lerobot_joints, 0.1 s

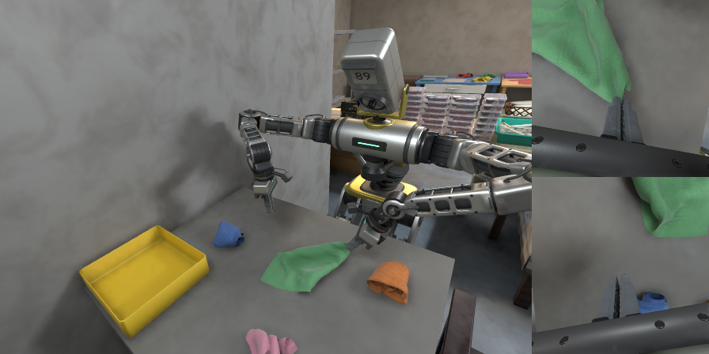R joints 108 51 -106 109 104 -82 -60, 412 -200 130, -4 6 -100, 90 44 0, 5. L joints 105 47 -123 131 78 -37 9, 336 68 52, 11 -49 -87, -98 -22 0, 2. Torso joints 332. Base. Camera 943 330 637, -63 -63 -45, -68 73 -8
{"right_j1.pos": 107.9, "right_j2.pos": 50.9, "right_j3.pos": -106.1, "right_j4.pos": 109.3, "right_j5.pos": 103.7, "right_j6.pos": -82.5, "right_j7.pos": -60.0, "right_grip.pos": 4, "left_j1.pos": 104.7, "left_j2.pos": 46.9, "left_j3.pos": -123.4, "left_j4.pos": 131.2, "left_j5.pos": 78.0, "left_j6.pos": -36.6, "left_j7.pos": 8.5, "left_grip.pos": 2, "t1.pos": 332.5, "forward.pos": 0.0, "left.pos": 0.0, "turn_left.pos": 0.0}

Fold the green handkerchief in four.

{"right_j1.pos": 107.9, "right_j2.pos": 46.8, "right_j3.pos": -106.7, "right_j4.pos": 107.9, "right_j5.pos": 103.6, "right_j6.pos": -81.2, "right_j7.pos": -51.0, "right_grip.pos": 7, "left_j1.pos": 104.9, "left_j2.pos": 46.9, "left_j3.pos": -123.4, "left_j4.pos": 131.3, "left_j5.pos": 78.3, "left_j6.pos": -36.7, "left_j7.pos": 8.4, "left_grip.pos": 5, "t1.pos": 331.3, "forward.pos": 0.0, "left.pos": 0.0, "turn_left.pos": 0.0}
